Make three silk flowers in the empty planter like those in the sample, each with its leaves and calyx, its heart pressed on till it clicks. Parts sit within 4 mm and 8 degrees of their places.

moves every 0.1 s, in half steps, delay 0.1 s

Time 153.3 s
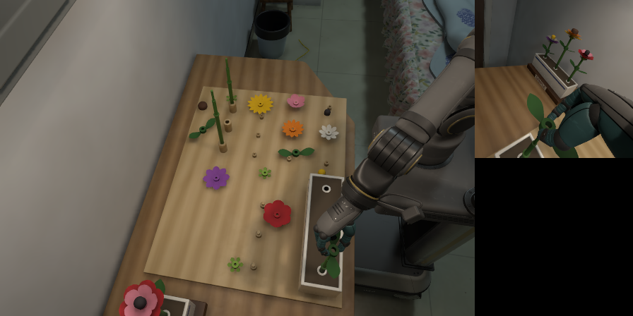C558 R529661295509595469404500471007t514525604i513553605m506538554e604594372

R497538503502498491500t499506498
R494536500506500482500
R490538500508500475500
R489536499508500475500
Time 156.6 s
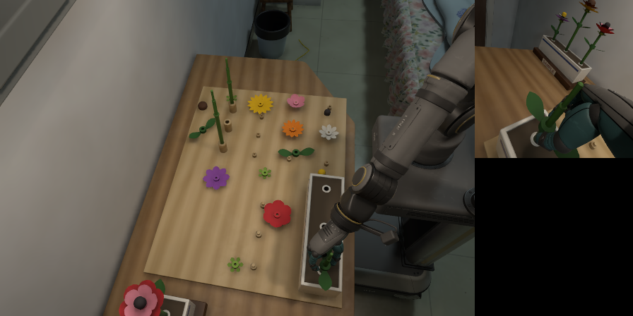C558 R529687295509595469405500470017t513519605i513559605m506536557e593597366

Rm500500505
hold
hold
hold
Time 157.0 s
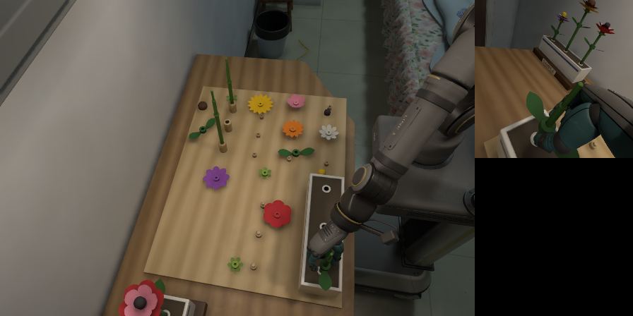C558 R529687295509595469405500470018t513518605i513561605m506536562e593597366

R500486502
R499470502
R499440502
R499416502
R500398502
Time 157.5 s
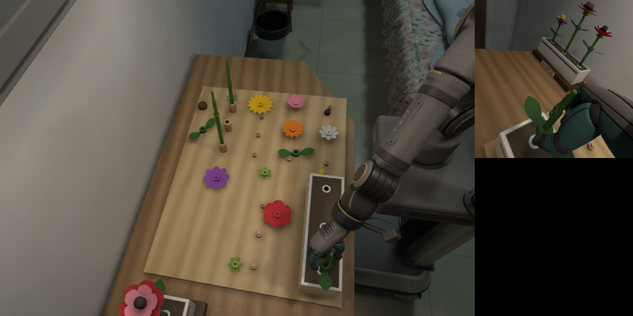C558 R529679296509595469405500470018t513518605i513561605m506536562e596595369

R500396502
R500414502
R500438502
R499466502
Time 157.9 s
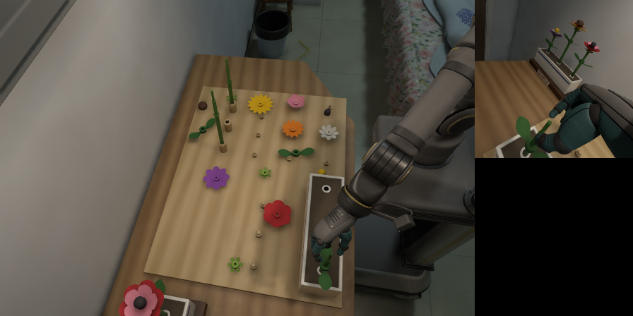C558 R529664296509595469405500470018t513518605i513561605m506536562e603594371

R498484500
hold
hold
hold
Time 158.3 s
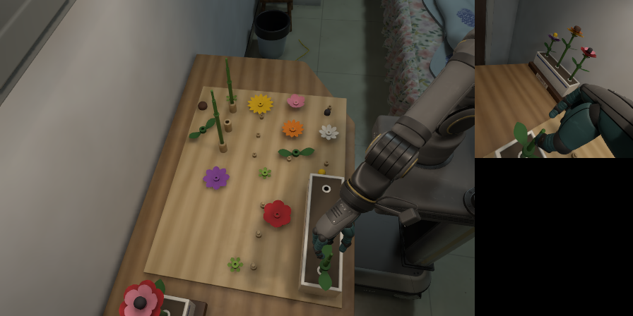C558 R529662295509595469405500470018t513518605i513561605m506536562e603594371

hold
Rt500497501i500504501
Rt500488501i500513501
Rt500479500i500522500
Rt500476498i500523498
Rt500482497i500516497
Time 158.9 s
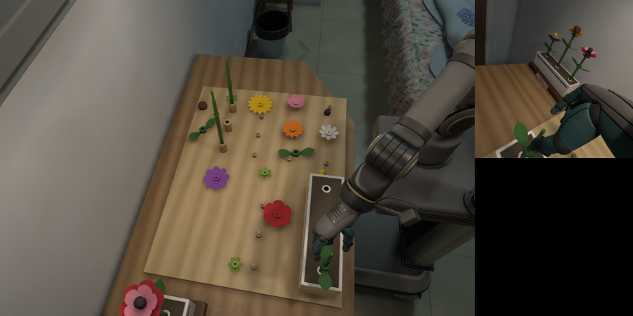C558 R529662295509595469405500470047t513500606i512582606m506536562e603594371

hold
hold
hold
Rt500499500
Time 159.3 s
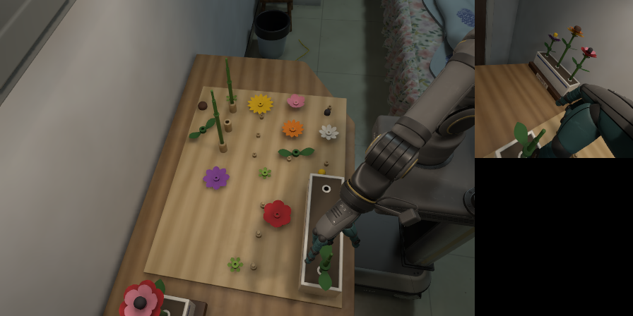C558 R529662295509595469405500470061t513489603i512589604m506536562e603594371

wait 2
R498492509t500508501i500497501
R497490519502498501500t500511498i500492501
R487504538504496501500t500514493i500489497
R474528554509494502500t500513487i500488491
R449554558511494503500t500511489i500488487
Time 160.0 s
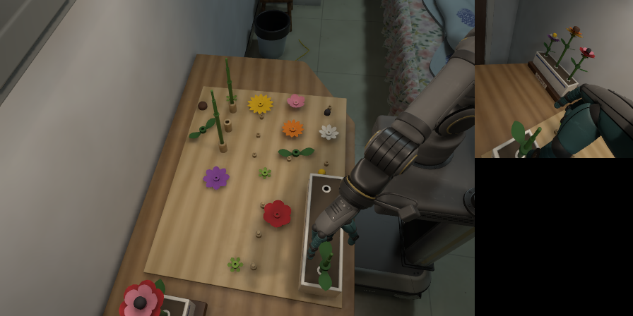C558 R528663300509595471405500468039t513505598i513576602m506536562e604594372

R427570553514492505500t500511493i500490490
R409578539516490506500t500510497i501490495
R400580527518488508500i501491499
R394578514519486510500i501494499
